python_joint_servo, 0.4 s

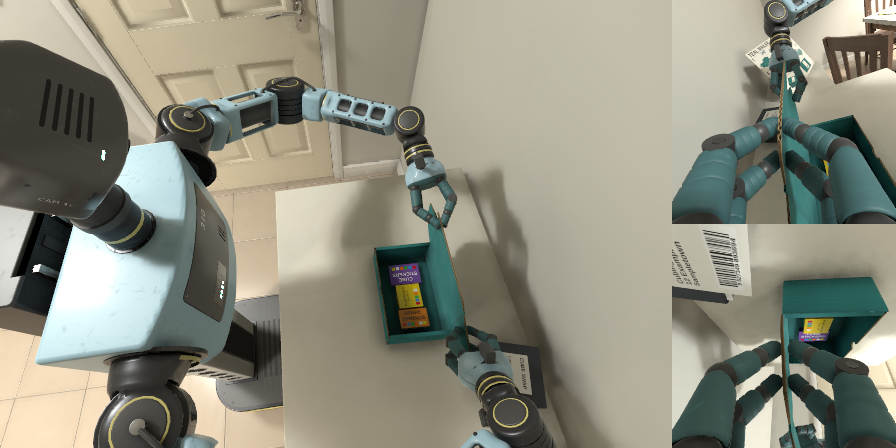R joints 74 52 -79 82 115 -64 -154, 555 -167 964, 9 64 -76, -99 11 -3, 4, tips 18 -9 131, 19 11 131, -19 11 132, -19 -9 131. L joints 59 45 -61 85 134 -54 -5, 548 56 1052, 9 -95 -29, -93 2 -37, 0, tips 18 4 130, 19 -9 131, -19 -6 131, -19 6 131. Torso joints 716. Base. Camera 325 -246 1659, 2 48 -88, 99 -13 -6
right.servo_j([1.283, 0.906, -1.376, 1.440, 2.004, -1.113, -2.681])
right.gripper.move(0.004)
right.move_thumb(0.018, -0.009, 0.131)
right.move_index(0.019, 0.011, 0.131)
right.move_middle(-0.019, 0.011, 0.132)
right.move_ring(-0.019, -0.009, 0.131)
left.servo_j([1.030, 0.790, -1.062, 1.486, 2.344, -0.948, -0.090])
left.gripper.move(0.000)
left.move_thumb(0.018, 0.004, 0.130)
left.move_index(0.019, -0.009, 0.131)
left.move_middle(-0.019, -0.006, 0.131)
left.move_ring(-0.019, 0.006, 0.131)
torso.move(0.716)
base.move(0.000, 0.000, 0.000)

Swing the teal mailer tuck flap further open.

right.servo_j([1.263, 0.966, -1.372, 1.540, 1.966, -1.032, -2.683])
right.gripper.move(0.001)
right.move_thumb(0.019, -0.002, 0.130)
right.move_index(0.019, 0.003, 0.129)
right.move_middle(-0.019, 0.001, 0.129)
right.move_ring(-0.019, 0.000, 0.129)
left.servo_j([0.687, 0.882, -0.853, 1.748, 2.327, -0.697, -0.823])
left.move_thumb(0.018, -0.015, 0.119)
left.move_index(0.019, 0.023, 0.110)
left.move_middle(-0.019, 0.026, 0.108)
left.move_ring(-0.019, -0.025, 0.109)
